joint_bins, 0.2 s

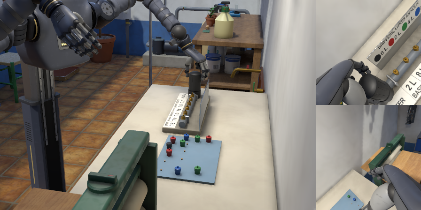R joints 69 62 -31 124 -115 91 -74, 528 -252 448, 43 61 -67, 76 -65 -11, 96, tips 15 -12 123, 21 106 124, 4 106 125, -13 107 122, -28 104 102. L joints 31 107 -63 114 64 -25 41, 401 515 132, -1 0 -100, -99 -14 1, 66, tips 15 -6 124, 24 -87 126, 7 -87 125, -10 -40 66, -22 -39 60. Torso joints 784. Base. Camera 1359 -1049 696, -56 74 -36, 80 61 1

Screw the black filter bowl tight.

128 128 128 128 128 128 128 255 128 128 128 128 128 128 128 128 128 128 128 128 128 128 128 143 121 122 140 84 86 205 174 128 128 128 128 128 128 128 128 128 128 128 128 128 128 128 128 128 128 128
